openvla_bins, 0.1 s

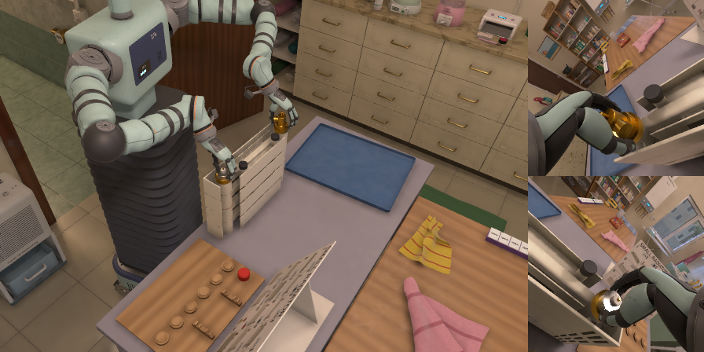R -118 -13 1261, -4 72 69, 76 47 -45, 35, tips 13 16 104, 20 63 105, 6 64 105. L 60 -177 1443, -4 72 69, -94 -26 22, 48, tips 13 -9 105, 20 -69 106, 5 -70 106. Base. Camera 1968, 4 -72 -69

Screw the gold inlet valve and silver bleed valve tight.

128 128 128 128 128 128 64 128 128 128 128 128 128 128 128 128 128 129 128 128 128 128 132 128 125 128 128 131 128 128 132 128 128 128 128
